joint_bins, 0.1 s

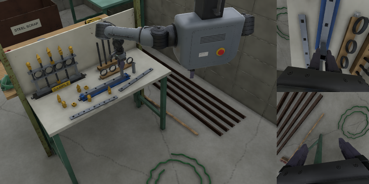R joints 69 23 -113 92 -59 -21 78, 383 -108 13, 0 0 -100, -98 17 0, 94. L joints 90 60 -120 90 -60 0 55, 461 431 129, 0 0 -100, 91 42 0, 20. Torso joints 469. Base. Camera -1138 561 1260, 74 -12 -66, -20 -98 -5

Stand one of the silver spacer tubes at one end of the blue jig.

128 128 128 128 128 128 128 255 127 128 128 127 129 128 128 0 128 128 128 128
